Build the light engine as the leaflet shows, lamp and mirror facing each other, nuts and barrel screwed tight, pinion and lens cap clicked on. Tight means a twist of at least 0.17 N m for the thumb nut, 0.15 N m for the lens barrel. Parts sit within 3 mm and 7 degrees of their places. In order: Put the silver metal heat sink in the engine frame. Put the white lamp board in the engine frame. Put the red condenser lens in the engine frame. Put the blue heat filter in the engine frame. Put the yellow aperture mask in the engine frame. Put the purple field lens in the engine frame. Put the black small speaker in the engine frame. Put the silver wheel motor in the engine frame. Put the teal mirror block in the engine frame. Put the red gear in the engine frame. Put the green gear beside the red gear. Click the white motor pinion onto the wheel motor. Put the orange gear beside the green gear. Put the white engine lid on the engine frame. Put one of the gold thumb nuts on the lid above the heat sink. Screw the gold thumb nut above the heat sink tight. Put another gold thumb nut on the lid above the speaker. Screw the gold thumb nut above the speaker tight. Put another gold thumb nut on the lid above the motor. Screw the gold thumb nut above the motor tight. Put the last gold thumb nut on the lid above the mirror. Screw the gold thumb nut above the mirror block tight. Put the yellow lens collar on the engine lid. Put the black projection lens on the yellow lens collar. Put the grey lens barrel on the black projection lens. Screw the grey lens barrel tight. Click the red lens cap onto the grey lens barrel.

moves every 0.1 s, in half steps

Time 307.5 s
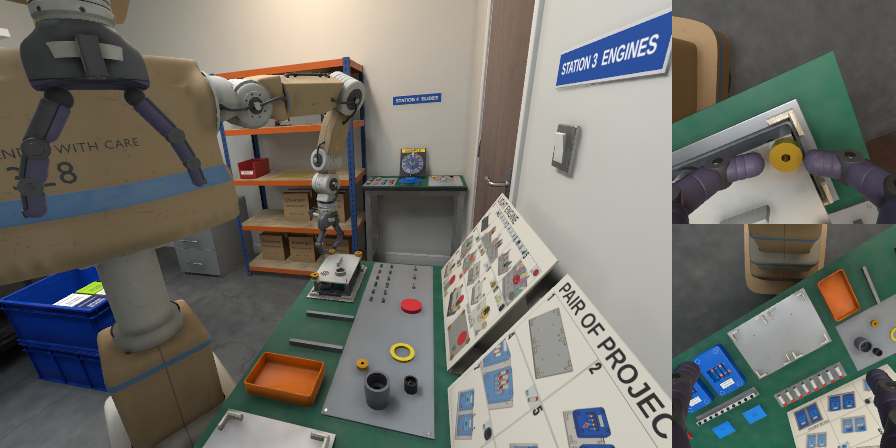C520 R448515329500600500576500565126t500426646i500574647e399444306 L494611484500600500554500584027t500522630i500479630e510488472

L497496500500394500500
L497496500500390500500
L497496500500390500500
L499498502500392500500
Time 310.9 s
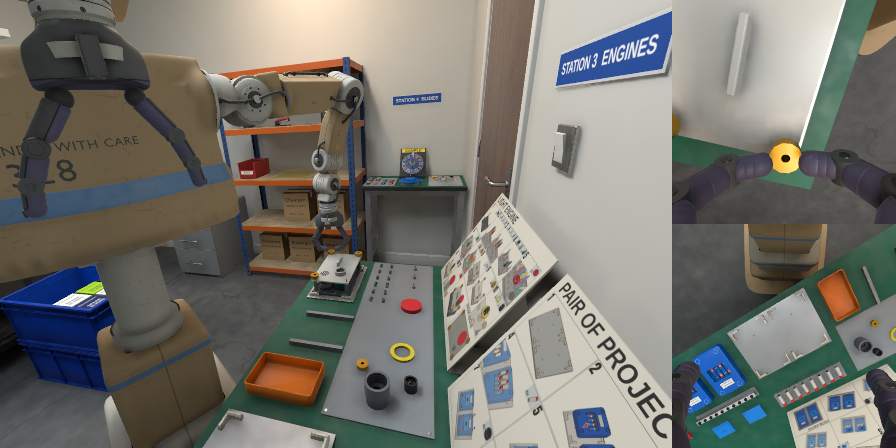C520 R448515329500600500576500565126t500426646i500574647e399444306 L494611485499600500400499510017t500518630i500484630e509488473

L497498500500608500500
L497498500500610500500
L497498500500608500500
L497498500500606500500
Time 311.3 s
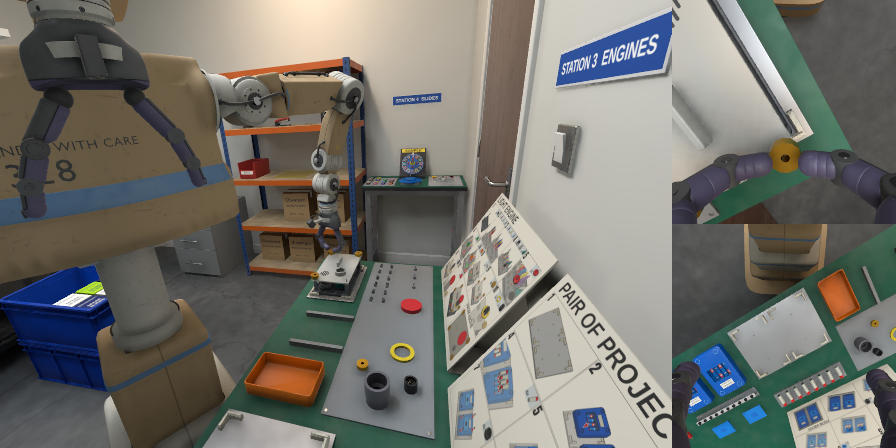C520 R448516329500600500576500565126t500426646i500574647e399444306 L494611485500600500436500577017t500518630i500484630e509488473

L497498500500610500500
L497498500498608499500
L497498500498608499500
L497498500500610500500
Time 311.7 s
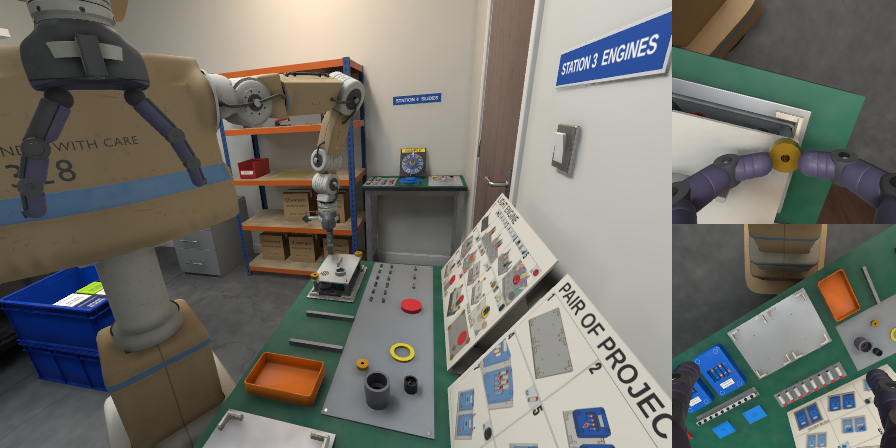C520 R448515329500600500576500565126t500426646i500574647e399444306 L494611485500600500510500600017t500518630i500484630e510488473

L497498500500606500500
L497498500500608500500
L497498500500608500500
L497498500500608500500
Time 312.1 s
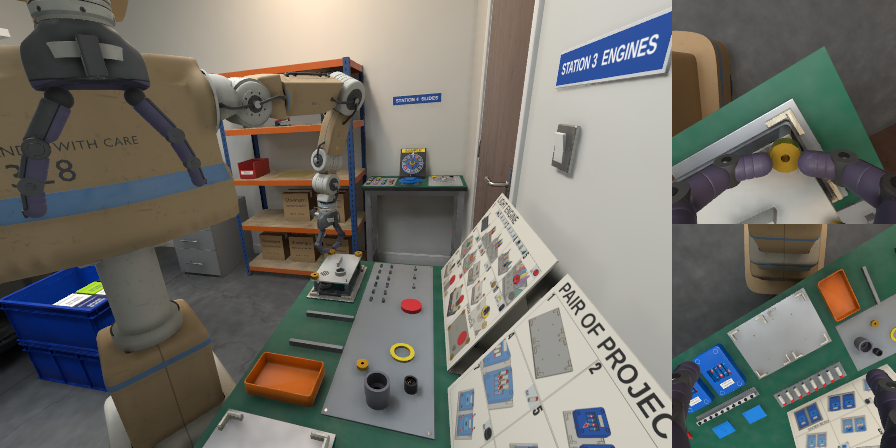C520 R448516329500600500576500565126t500426646i500574647e399444306 L494611485499600500570500572017t500518630i500484630e510489472

L497498500500608500500
L497498500500610500500
L497498500500606500500
L497498500498606499500
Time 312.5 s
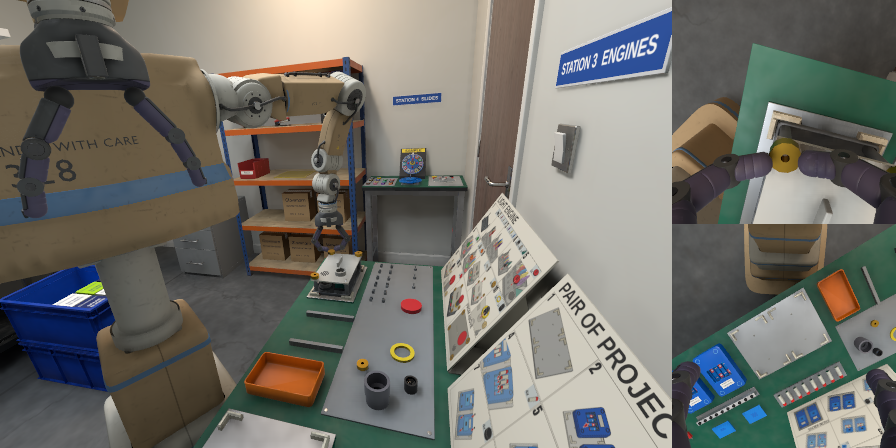C520 R448516329500600500576500565126t500426646i500574647e399444306 L494611485499600501600501491017t500518630i500484630e510489472

L497498500498608499500
L497498500500610500500
L497498500500610500500
L497498500500610500500
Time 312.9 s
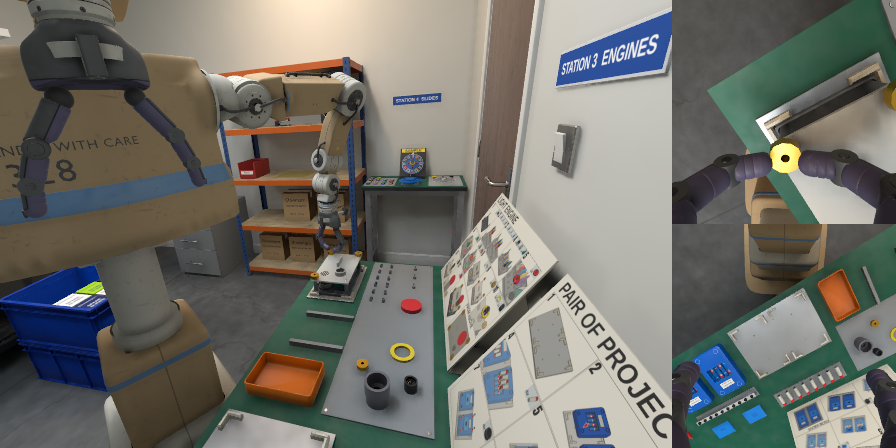C520 R448516329500600500576500565126t500426646i500574647e399444306 L494611485499600501565501424017t500518630i500484630e511489472

L497498500500604500500
L496500499499580502500
L491498498499556502500
L490498499500540500500
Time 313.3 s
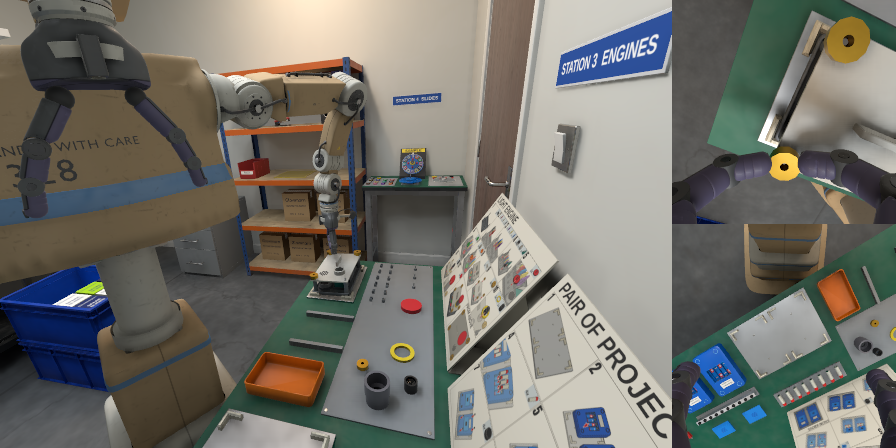C520 R448516329500600500576500565126t500426646i500574647e399444305 L495611485499600500512500401017t500518629i500484631e511489471

L492498501500536500500
L492498501500536500500
L493498502500540500500
L493498502500564500500
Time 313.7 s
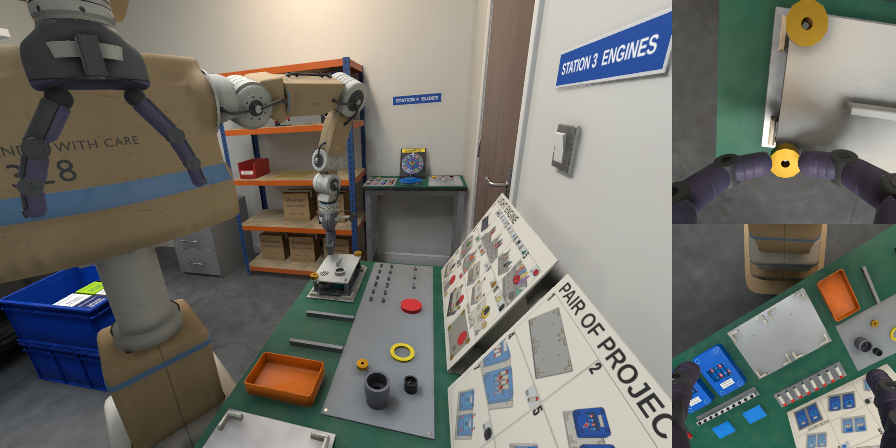C520 R448515329500600500576500565126t500426646i500574647e399444305 L494611485500600500485500401017t500518630i500484631e511489471

L493498502500584500500
L493498502500562500500
L493498505502526501500
hold
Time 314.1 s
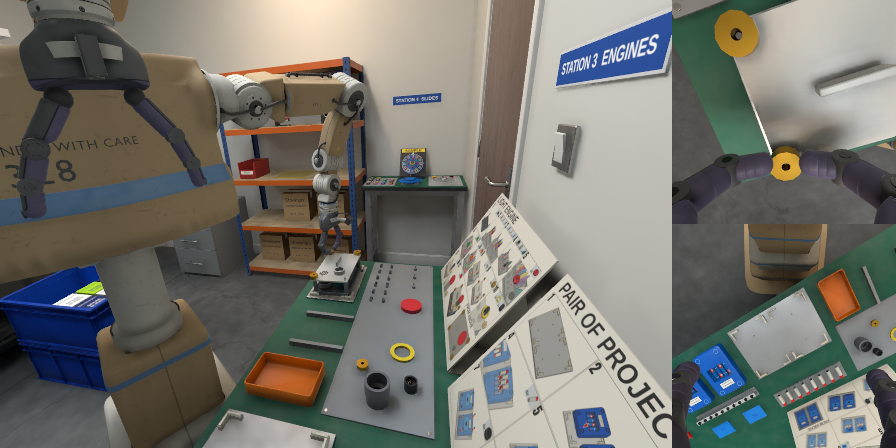C520 R448516329500600500576500565126t500426646i500574647e399444306 L494611484500600500447500415017t500519630i500485630e511489471

hold
L497498500500500500500
hold
hold
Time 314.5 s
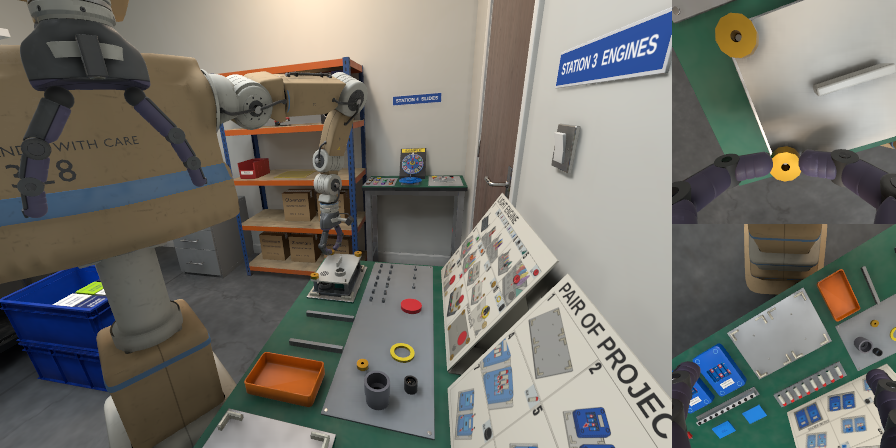C520 R448515329500600500576500565126t500426646i500574647e399444306 L495611484500600500446500416017t500518630i500485631e511489471

hold
L491496505t500493497i500511494
L488498508502490501500t500497499i500505498
L488498508502452501500t500501500i500499500
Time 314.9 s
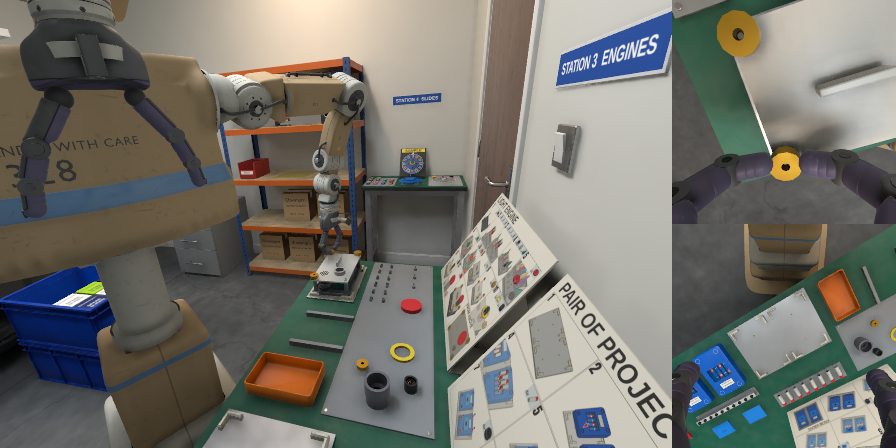C520 R448515329500600500576500565126t500426646i500574647e399444306 L495611484499600500451500413017t500519630i500485631e511489471

L491498508502412501500t500503500i500497500
L493498505500388500500t500504500i500496500
L496498502501386498500t500502500i500496500
L496496499503386500500i500497500
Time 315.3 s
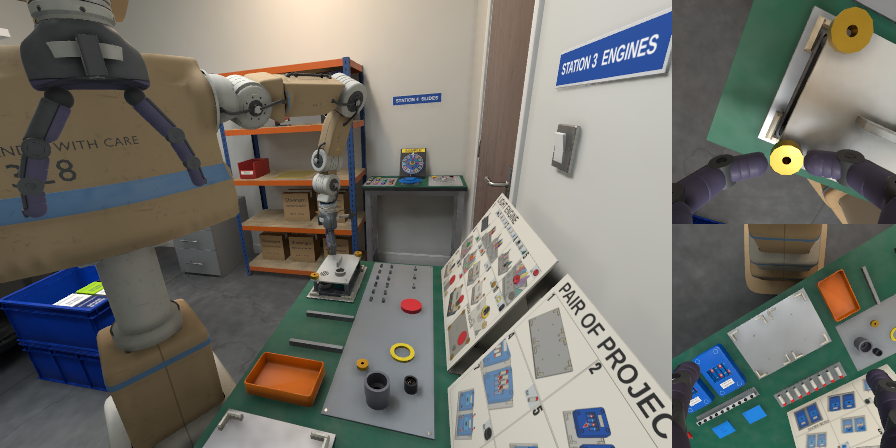C520 R448515329500600500576500565126t500426646i500574647e399444306 L494611485499600500527500404025t500522630i500480631e511489471

L496496499502384501500
L497496500500386500500
L497498500501386498500
L498498499501384498500
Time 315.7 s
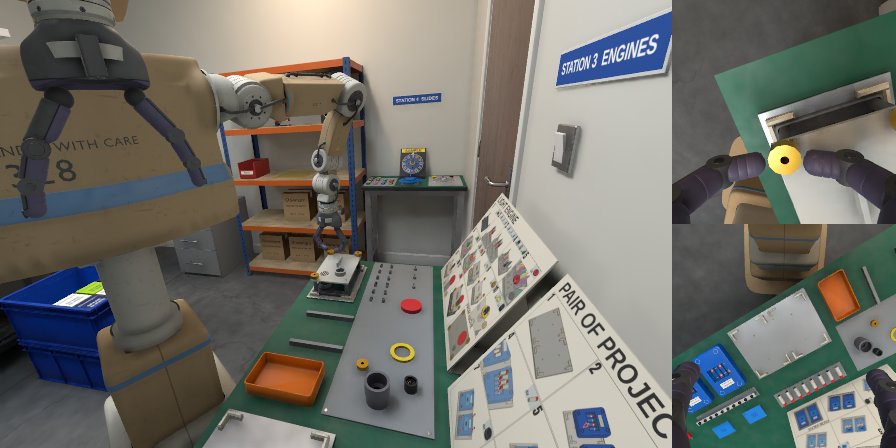C520 R448516329500600500576500565126t500426646i500574647e399444306 L494611485499600500589501455025t500522630i500479631e511489472

L497498497500384500500
L497496497500386500500
L497496500500386500500
L497496500500386500500
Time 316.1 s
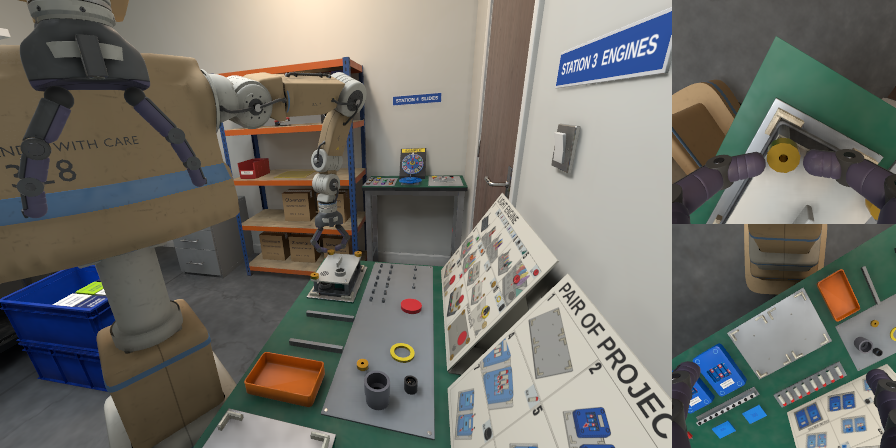C520 R448516329500600500576500565126t500426646i500574647e399444306 L494611485499600500593501536026t500522630i500479631e511489472

L498498499500384500500
L498498499500386500500
L498498499500386500500
L498498499502384501500
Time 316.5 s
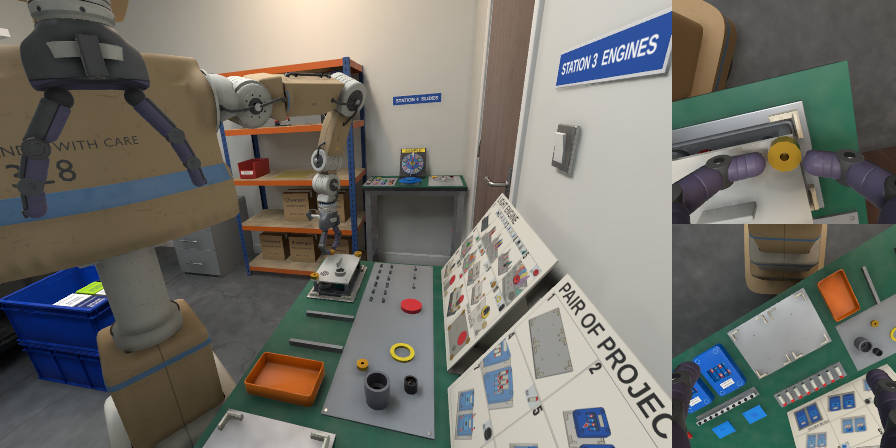C520 R448515329500600500576500565126t500426646i500574647e399444306 L494611484500600499546501589026t500522630i500479631e510489472

L497496500502384501500
L499496502500384500500
L499496502500384500500
L498498499500386500500
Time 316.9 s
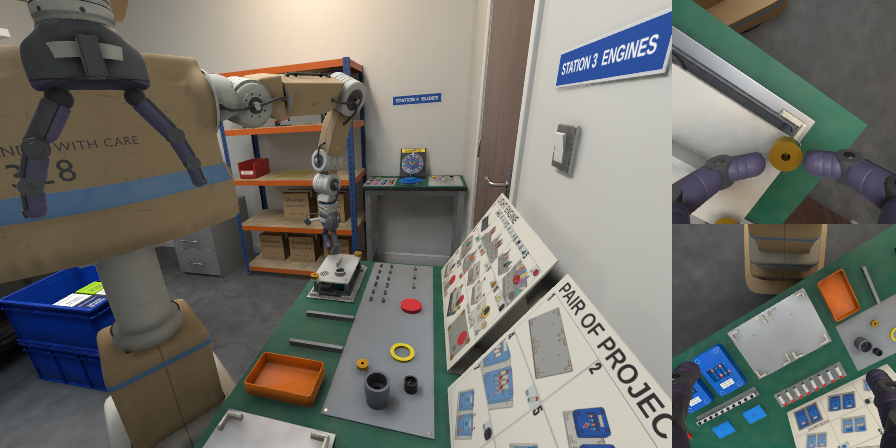C520 R448515329500600500576500565126t500426646i500574647e399444306 L494611484499600500456500590026t500522630i500479631e510489472

L497498500501384498500
L499498502501384498500
L499496502500384500500
L499496502500384500500
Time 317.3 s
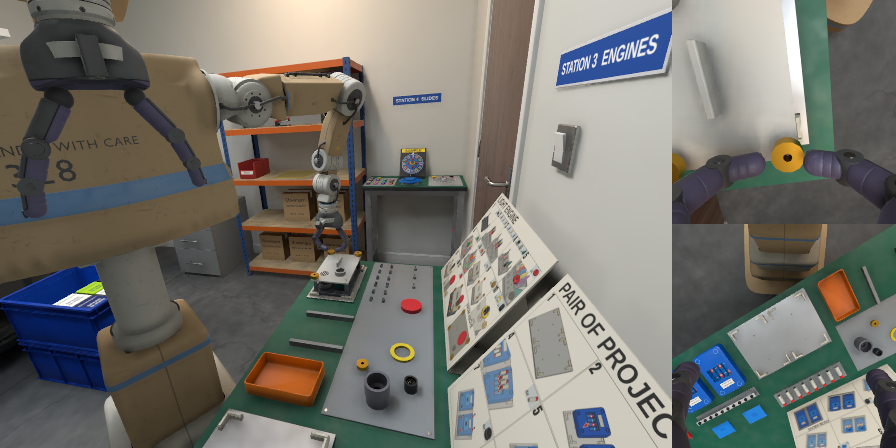C520 R448515329500600500576500565126t500426646i500574647e399444306 L494611485500600500404500527026t500522630i500479631e510489472

L496498502500392500500
L497498500500432500500
L497498500500472500500
hold
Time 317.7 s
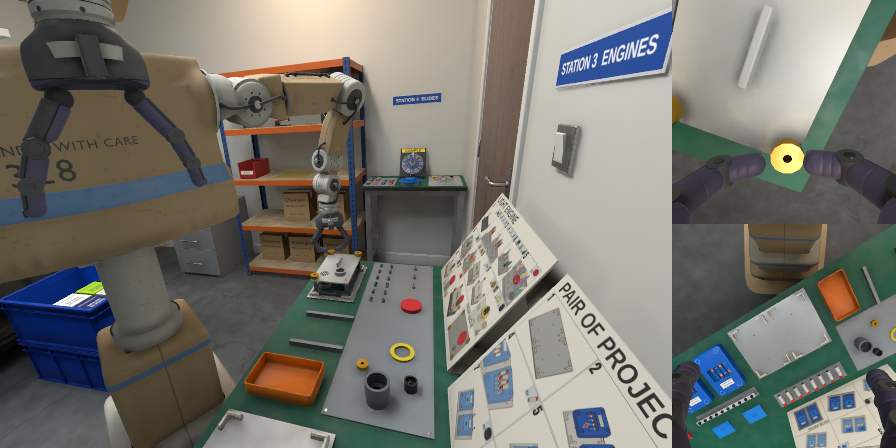C520 R448515329500600500576500565126t500426646i500574647e399444306 L494611485499600500401499486026t500522630i500479631e510489472

hold
L496496499500502500500t500494500i500505500
L496496499500504500500
Lt500495500i500505500
L497498500500510500500t500502500i500505500
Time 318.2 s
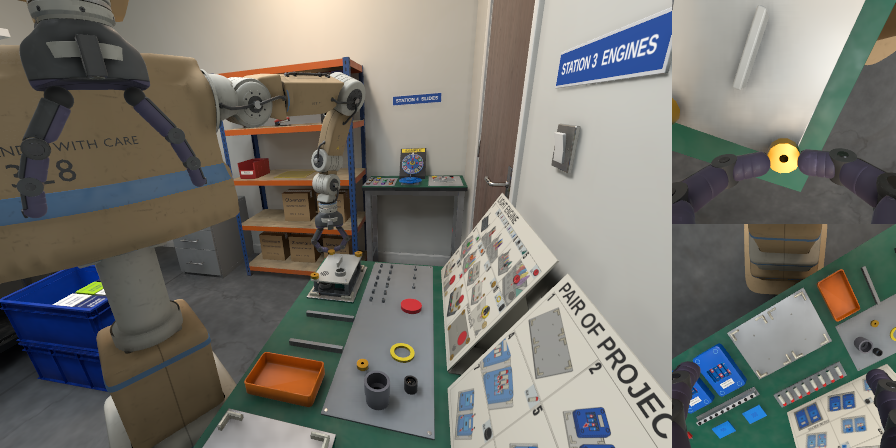C520 R448515329500600500576500565126t500426646i500574647e399444306 L494611485499600500401499488018t500518631i500483631e510489472

L497498500500540500500t500499498i500505497
L497498500498574499500t500493495i500513493
L497498497498592499500t500487493i500518488
L495498496500596500500t500486492i500520487
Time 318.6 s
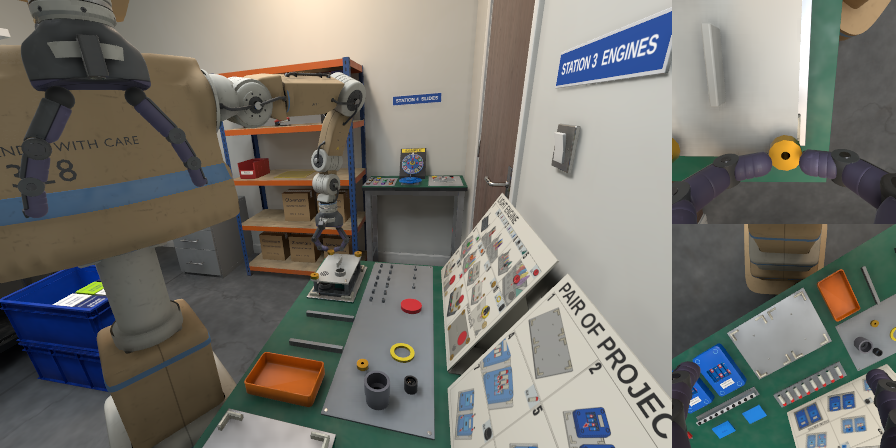C520 R448515329500600500576500565126t500426646i500574647e399444306 L494611485500600500405500532018t500519630i500484631e510489472

L495498493500598500500t500484491i500522486
L492498494499596502500
L489498491499574502500
L488498490499552502500
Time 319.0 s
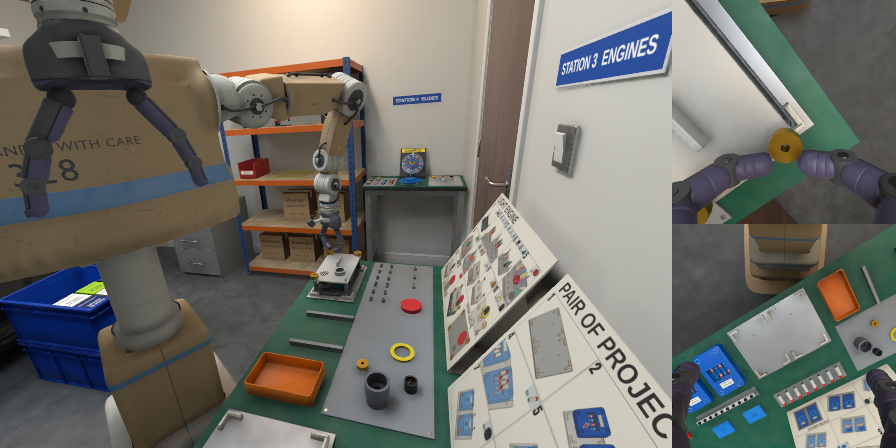C520 R448516330500600500576500565126t500426646i500574647e399444305 L495611486500600501443499582017t500518631i500485630e510489472

L496496499500500500500
hold
hold
hold
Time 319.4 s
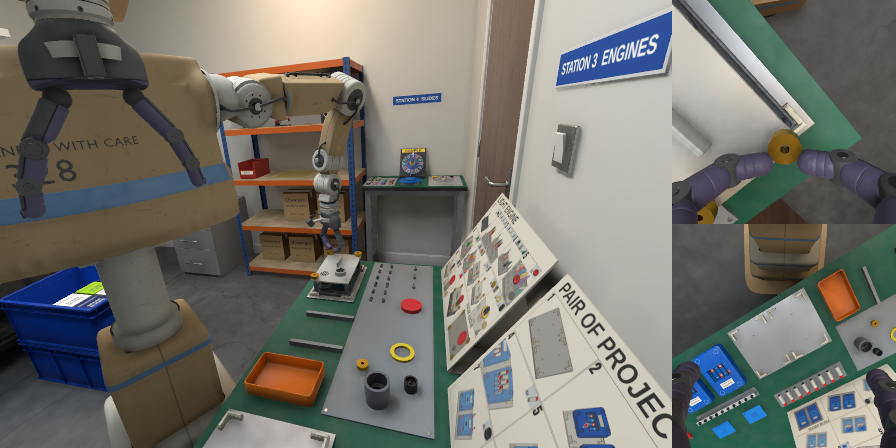C520 R448515329500600500576500565126t500426646i500574647e399444305 L495611485500600501443499582016t500518631i500484631e510489472

hold
Lt500486491i500521487
L490496497500500500500t500493496i500511495
L485496493500508500500t500501500i500500501
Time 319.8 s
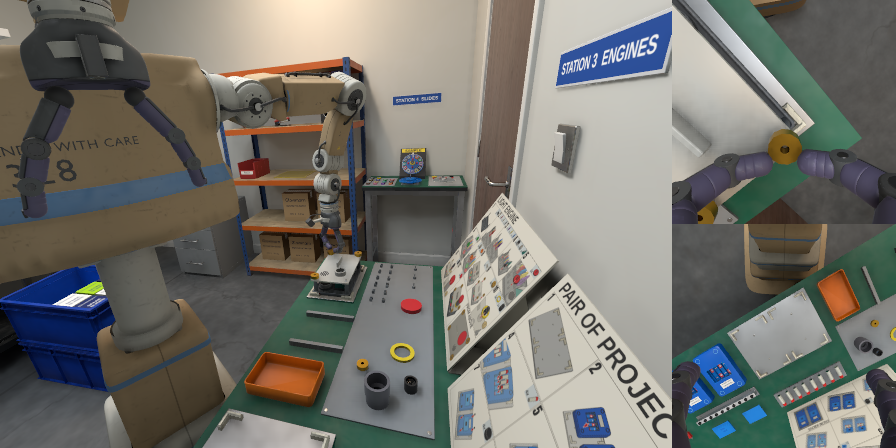C520 R448516329500600500576500565126t500426646i500574647e399444305 L495611485500600501443499582016t500518631i500484631e510489472

L485496493500542500500t500503500i500498500
L488496495500580500500t500505500i500495500
L494498500500600500500
L497498500500598500500i500496500
